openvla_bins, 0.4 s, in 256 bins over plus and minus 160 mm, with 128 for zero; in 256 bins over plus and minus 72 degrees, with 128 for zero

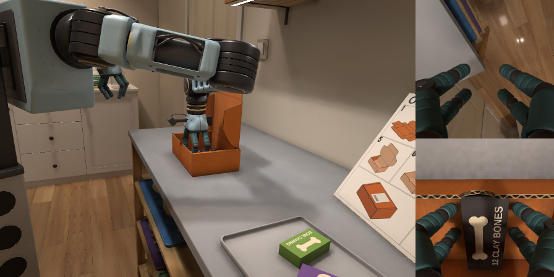R -40 49 920, -3 96 28, -37 -27 89, 65, tips 18 -41 131, 19 41 131, -19 41 131, -19 -41 131. L -381 -180 1157, 6 92 38, -99 1 14, 34, tips 18 25 131, 19 -25 131, -19 -26 131, -19 25 131. Base. Camera 335, 3 -96 -28

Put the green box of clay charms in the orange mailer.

129 95 119 128 128 128 148 128 128 128 128 128 128 128 128 128 128 128 128 128 128 128 128 128 128 79 128 128 128 128 128 128 128 128 128 128 128 128 128 128 128
